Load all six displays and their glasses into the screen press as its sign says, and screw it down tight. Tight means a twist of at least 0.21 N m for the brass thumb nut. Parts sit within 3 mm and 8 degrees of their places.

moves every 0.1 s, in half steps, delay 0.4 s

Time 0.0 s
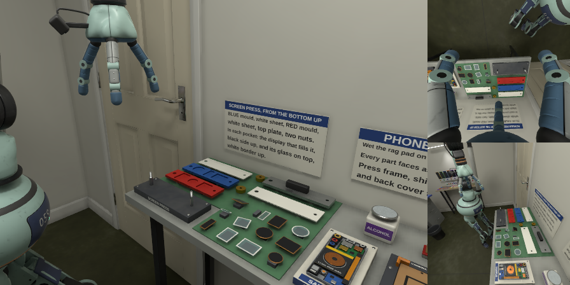C519 R452525385500600500473500596142t500418647i571541647m429541647e371445409

hold
B501499500
B505495500
B509489500
B514484500
B518479500
B522475501
B525471501
B528468500
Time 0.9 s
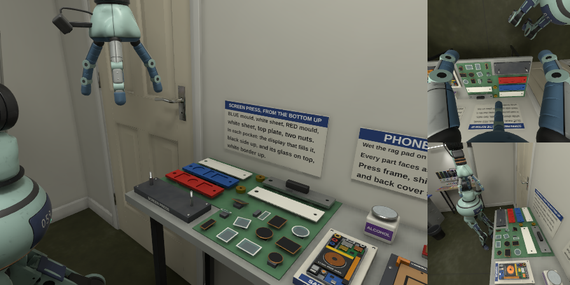C519 R455525383500600500473500596142t500418647i571541647m429541647e373445408

B530466500
B531464501
B531464501
B531464500
B531464500
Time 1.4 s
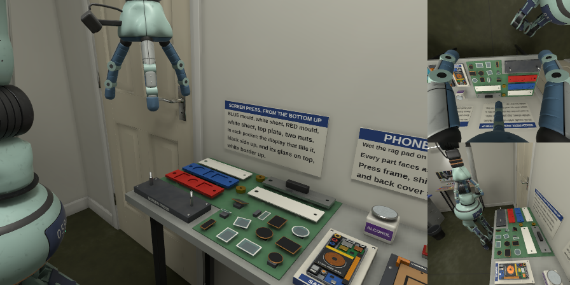C519 R472525372500600500473500596142t500418647i571541647m429541647e389445398

B530466500
B528469501
B525471501
B521476500
B518479500
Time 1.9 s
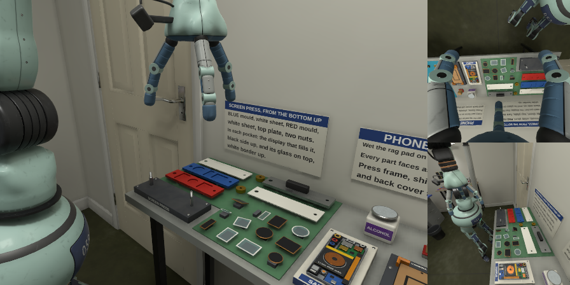C519 R494525358500600500473500596142t500418647i571541647m429541647e410445383

B513485500
B509489500
B504495500
hold
hold
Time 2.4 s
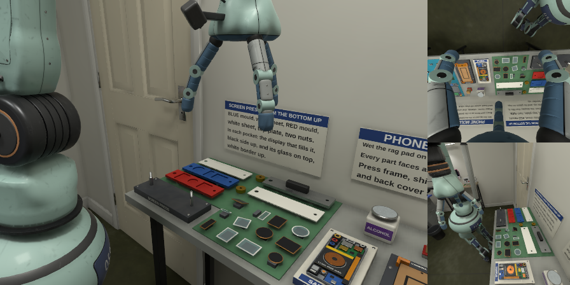C519 R510525348500600500473500596142t500418647i571541647m429541647e427445372

hold
hold
hold
hold
hold
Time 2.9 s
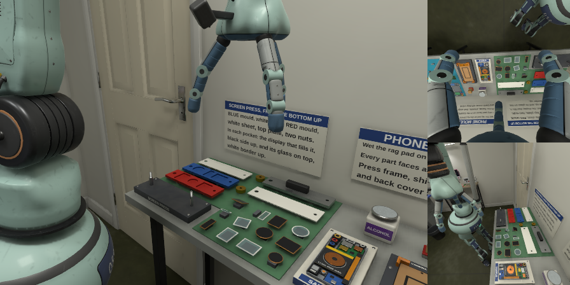C519 R511525346500600500473500596142t500418647i571541647m429541647e430445370

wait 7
R500504500
R500514500e500514500
R498528500e500530500
R498540500e500542502
R498546500e502544502
R500548500e502544502
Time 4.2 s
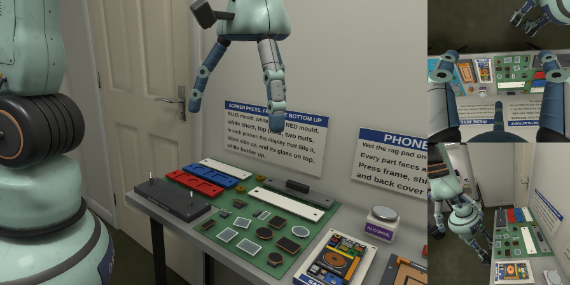C519 R512525346500600500473500596142t500418647i571541647m429541647e430445370

R502546500e502542502
R502542500e502540502
R500542500e502540502
R500540500e502540502
R500540500e502540502
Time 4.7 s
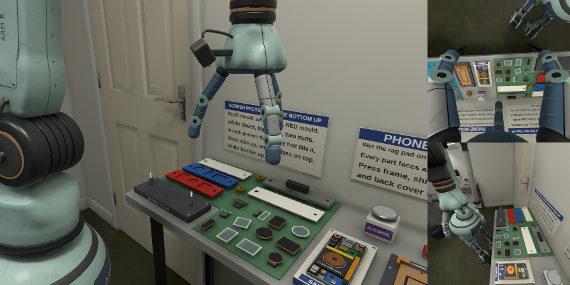C519 R511537346499600500473500596142t500418647i571541647m429541647e430455370

R502538500e502538502
R502538500e503538504
R500540500e503540504
R500542500e503542504
R500540502e503542506
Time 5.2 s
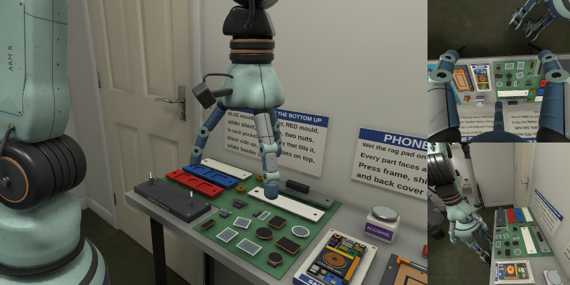C519 R511548346500600500473500596142t500418647i571541647m429541647e431466371

R500536502e501542506
R500528500e499542508
R498514498e497530507
hold
R500500500
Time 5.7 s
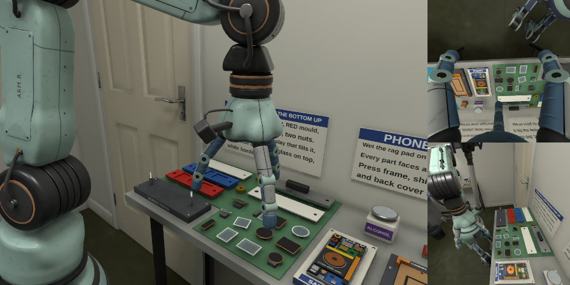C519 R512559346500600500473500596142t500418647i571541647m429541647e431477372

hold
hold
hold
R492506515500506500500t500512500i490494500m510494500
R481514535500512500500
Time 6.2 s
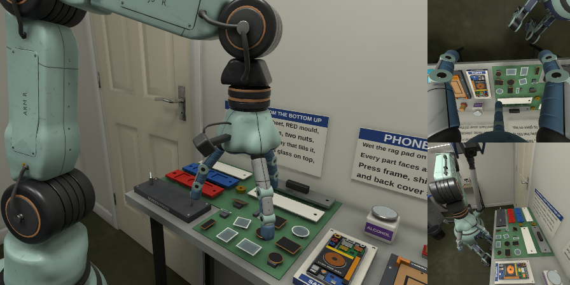C519 R511563346500600500473500596142t500418647i571541647m429541647e431483373

R470522562500520500500t500510499i491495499m509495499
R457530584500528500500t500507499i491495499m509495499
R449534597500532500500t500506500i490495500m510495500
R448536602502534500500t500506500i490494500m510494500
R448538604502534500500t500506500i491495500m509495500
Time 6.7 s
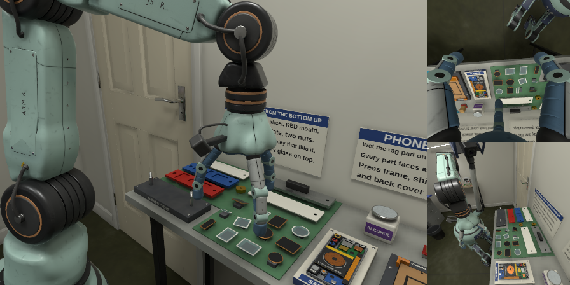C519 R510564349500600500476500597134t500425647i565537647m435537647e428483374

R446540606502536500500t500507500i496497500m504497500
R446538606502536502500t500508500i497498500m503498500
R444538606502536502500t500498500i497498500m503498500
R446538604502534502500t500506501i485491499m515491499
R446538606504534499500t500503500i499500500m501500500
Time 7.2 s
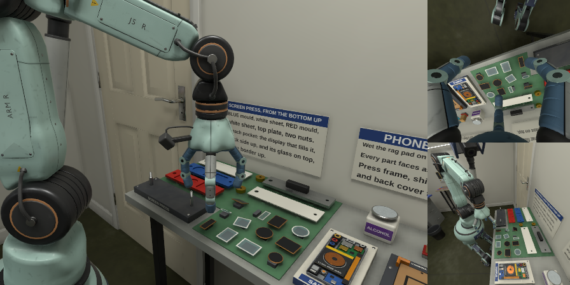C519 R496574375500600499507501600102t500438646i549528647m451528647e414482368

R446538606504536499500t500503500i500501500m500501500
R446538606502536502500t500501499i507504500m493504500
R450538601502534502500t500501500i504502500m496502500
R454534593502530502500
R465524569502522502500
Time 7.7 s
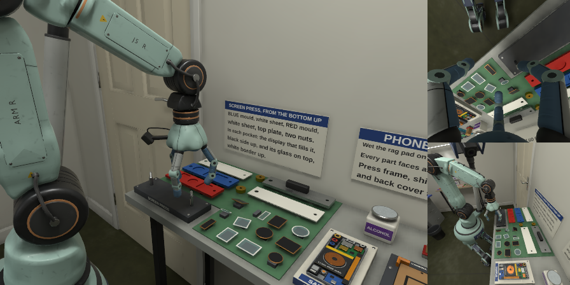C519 R482584404501600499539501592081t500446647i539522646m461522646e420482356

R477516544504514501500
R491508520
R497502507502502502500
R500500502
R502500500500500500500
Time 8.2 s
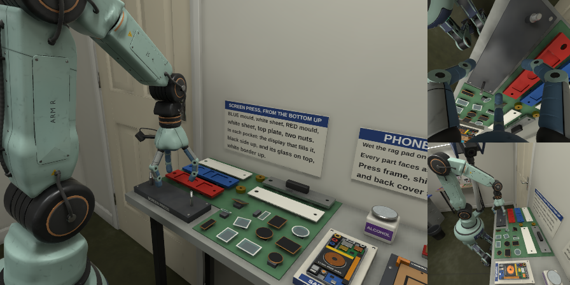C519 R469592427500600499562501578090t500447647i546526647m454526647e435483363

hold
R503502504
R512502514
R525502530
R545504553
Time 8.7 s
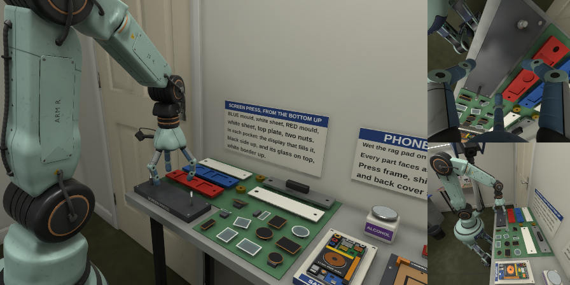C519 R467594431500600500566500575090t500447647i546526647m454526647e436483365

R563506575
R573508587
R575508589
R573508585
R568508580
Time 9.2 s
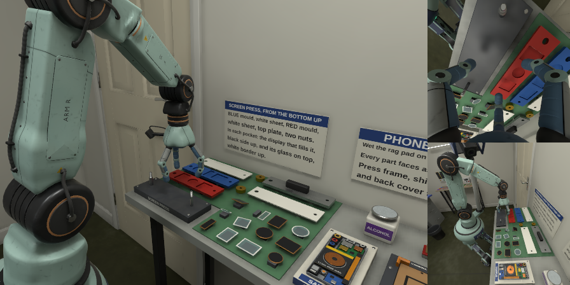C519 R475594440500600500566500575090t500447647i546526647m454526647e441485372

R550506561
R532502537
R515500518
hold
hold
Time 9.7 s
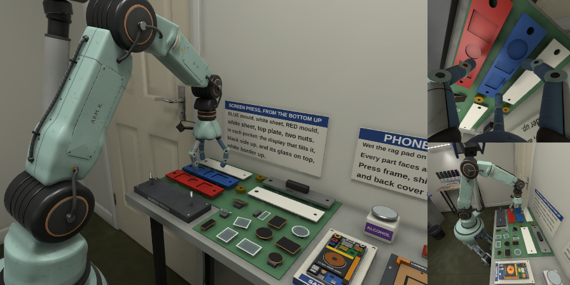C519 R494597463499600499566501575090t500447647i546526647m454526647e454494394

hold
R500514500
R500530500
R500538500
R498538500
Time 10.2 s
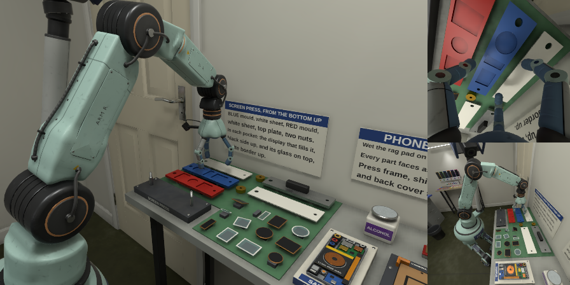C519 R497597466500600500566500575090t500447647i546526647m454526647e457496399

R498536500
R500528500
R500516498
hold
R500500500
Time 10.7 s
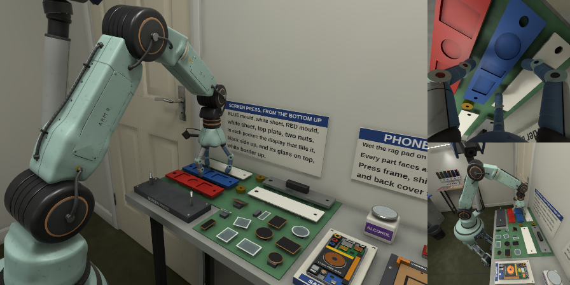C519 R496604466500600500566500575090t500447647i546526647m454526647e459498401

Rt500505500i496497500m504497500
hold
Rt500505500i496498500m504498500
Rt500500499i495498500m505498500
Rt500501500i499500500m501500500
Rt500504500i495497500m505497500
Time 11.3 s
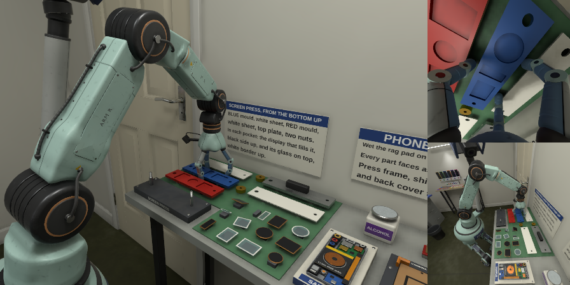C519 R497608466500600500566500575089t500448647i545526647m455526647e460499402

Rt500508500i492495499m508495499
Rt500508499i491494498m509494498
Rt500511498i491493498m509494498
Rm507494499
Rm505493499
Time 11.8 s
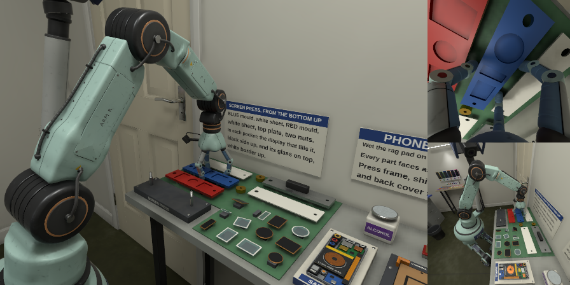C519 R497608466500600500566500575079t500451647i540524647m460524647e460499402

Rt500510499i495493499m504493499
hold
R500496500i497492499m503492499
R498482498
R495464493
R480446475
R462436455
R449446437
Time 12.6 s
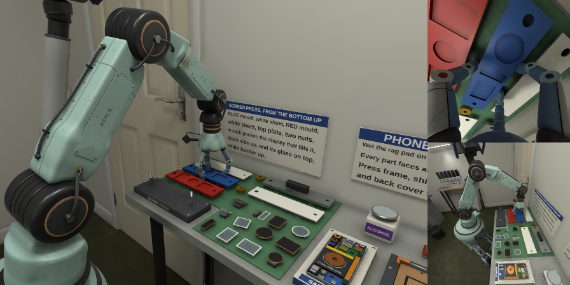C519 R497608466500600500566500575071t500453647i535522646m466522646e460499402

R439462427
R435476422i498492499m502492499
R434484420
R436490421
R439494427
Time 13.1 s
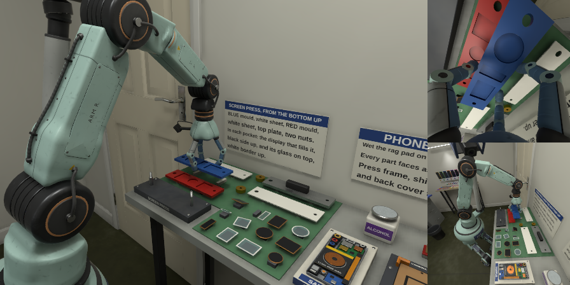C519 R489595457500600500566499575071t500452647i535522646m465522646e452491390

R455498447500502500500
R470500464
R485498482
hold
hold
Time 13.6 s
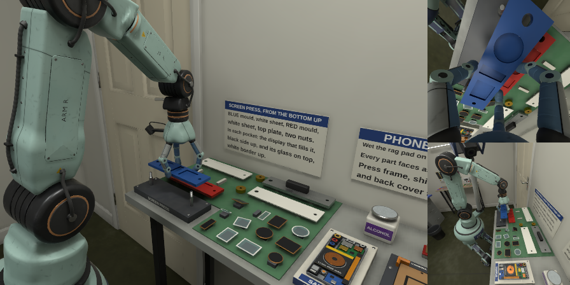C519 R472591436501600501566499575071t500452647i535521646m465521646e438484368

hold
R502512502498500502500
R502522502496498503500
R502520502
R500512500500500500500
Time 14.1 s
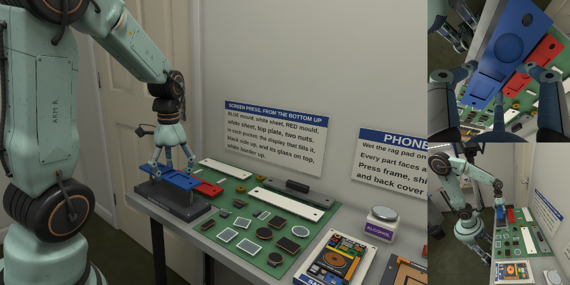C519 R468591431501600501566499575071t500452647i535521646m465521646e435483363

R500508498
R500508500
hold
hold
hold
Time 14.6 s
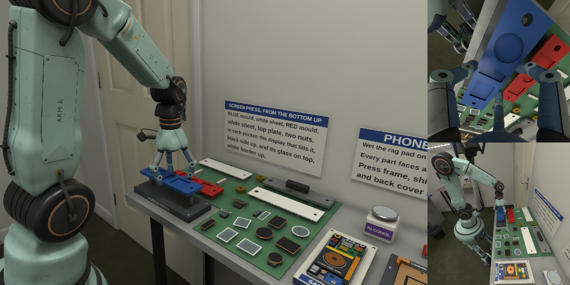C519 R468595432500600499566501575071t500452647i535521646m465521646e437484367

R500514500
R500530500
R500538500
R500536500
R500530500
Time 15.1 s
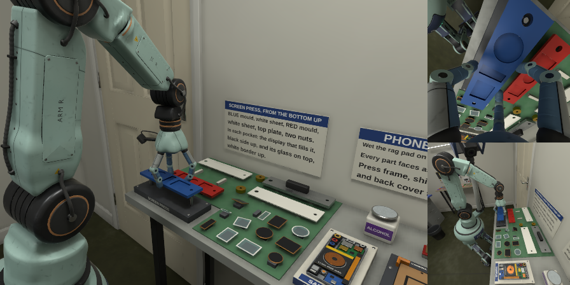C519 R468596432500600499566501575071t500452647i535521646m465521646e438484367

R500520500t500509499i498495500m502495500
Rt500503500i499498500m500498500
Rt500499500i501501501m499501501
Rt500497500i503502501m497502501
Rt500496500i505503501m495503501
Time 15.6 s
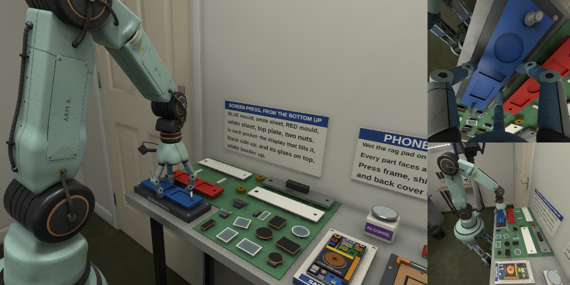C519 R468605432500600499566501575071t500452647i535521646m465521646e441485373

Rt500497500
Ri506503501m494503501
Rt500498500i506504501m494504501
Rt500498500i507504501m494504501
Rm493504501
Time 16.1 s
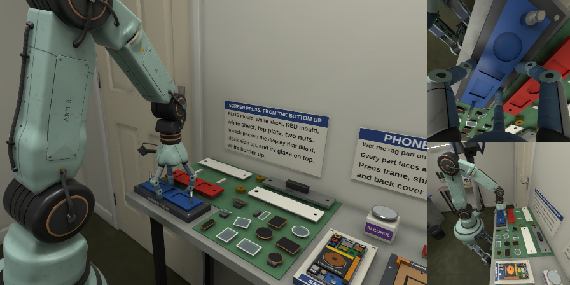C519 R468605432500600500566500575074t500448647i535521646m465521646e441485373

Ri507504501
Rm494504501
Rt500501500m494503501
Rt500503500i505503501m494503501
Ri505503502
hold
Rm496502501
Rm498502501
Ri504503501
R500506500t500498500i508505501m494504501
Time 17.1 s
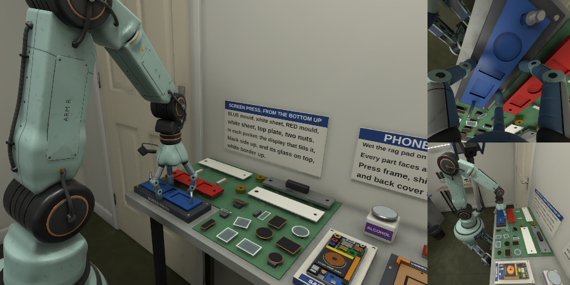C519 R468605432500600500566500575083t500447647i541524646m459524646e441485372

R505488495i510506501m493504501
R516466487498498500500i511506500m492504500
R547452464498494500500i502501499m498500499
R577452441500490500500t500506500i499499499m502498499
R599470425500486500500t500512497i492495499m509495499
R608488420498486500500i491494500m510495500
R612498417498486498500t500511493i490494500m510494497
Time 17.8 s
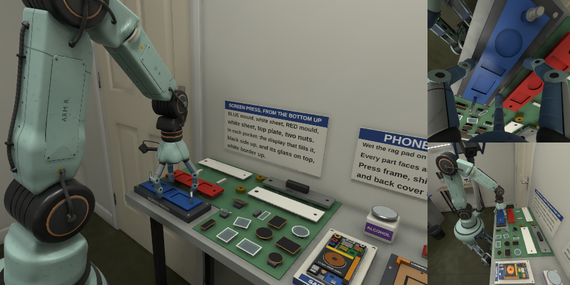C519 R470602430500600500566500575096t500446647i550529648m452528648e439484370

R612500415498486498500t500510491i490494495m510494492
R610500415498484498500t500508491i490494490m511493487
R608504418498484498500t500503496i489494487m505497494
R608512420500486498500i496498494m504498494
R596524428498488498500i497498495
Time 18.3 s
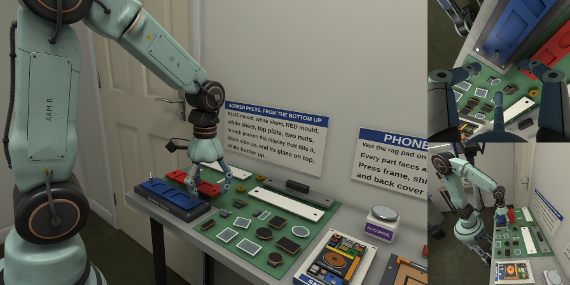C519 R493595414499600500557500582077t500457644i543525647m459524647e437484369

R565534451497492496500m502499497
R534538474t500501498
R513524490500498498500t500502499i499499499m502499499
R504508497t500503500i495497498m505497498
Rt500501498i500501500m500500499
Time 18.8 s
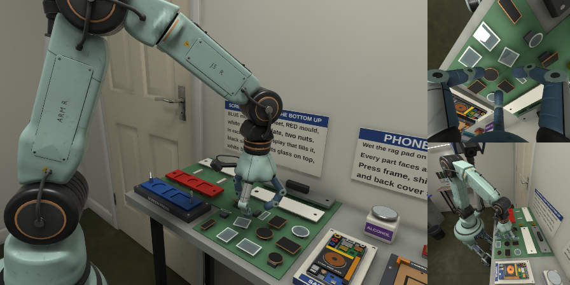C519 R522597392499600501546500589051t500466636i529517635m471517635e453488373

Rt500500499i501501500m498501500
R500504502
R500520502t500500499
R498538502
R498540502
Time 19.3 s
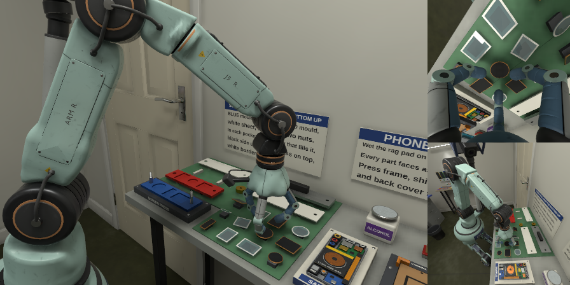C519 R529603386500600500543500590044t500468635i525514632m475514632e458491374

R500530502
R500518500
R500506500
hold
Rt500504500i496497500m504498500
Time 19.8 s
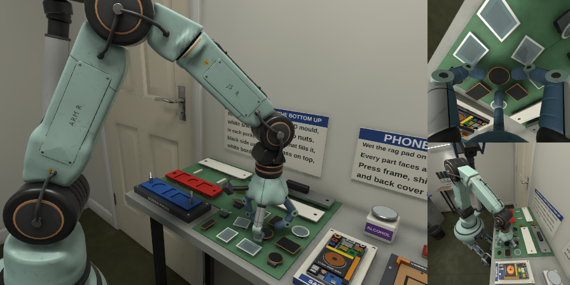C519 R529609387500600500543500590048t500468633i527516632m472516632e462492374

hold
Ri496498500m504498500
Rt500506500i496498500m504498500
Ri496498500m504498500
Rt500499500i499499500m501499500
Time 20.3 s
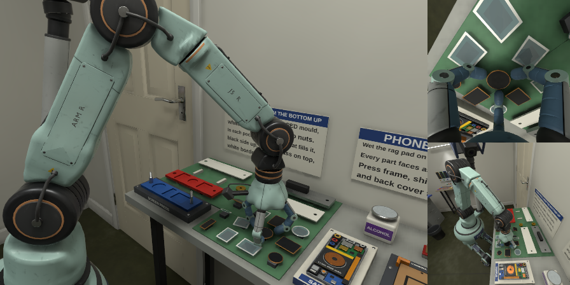C519 R529611387500600500543500590044t500470633i526515632m474515632e463493375

Rt500501498i497498498m502498498
Rt500502498i496498498m503497498
Rt500503499
hold
Rm503499499
